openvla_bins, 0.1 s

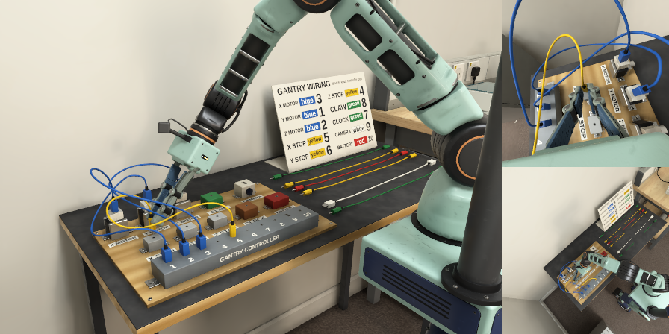R -196 100 913, -49 87 -6, -59 -28 76, 13. Base. Camera 514, -1 -93 -37

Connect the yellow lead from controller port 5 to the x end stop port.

128 130 128 128 128 128 12 128 128 128
